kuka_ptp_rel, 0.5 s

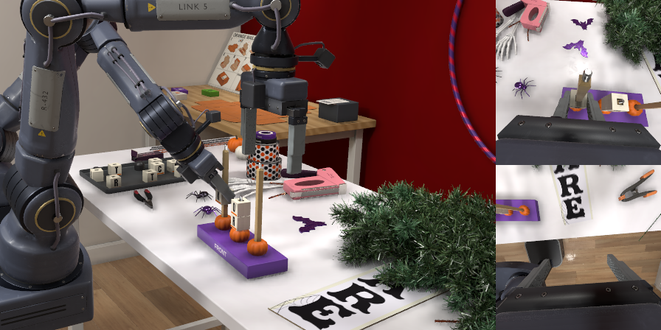R joints -3 1 -36 75 -16 93 -36, 321 -501 302, 0 0 -100, 0 -100 0, 110. L joints -31 50 29 99 -86 59 101, 467 -129 113, 63 -5 -77, -8 -100 0, 29. Torso joints 503. Base. Camera -254 -1316 571, 53 80 -27, 84 -54 3

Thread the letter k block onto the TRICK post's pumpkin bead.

L: PTP_REL {A1 -0.37, A2 2.60, A3 -1.97, A4 0.95, A5 -3.36, A6 -1.67, A7 3.97}
L: GRIP(23.6)
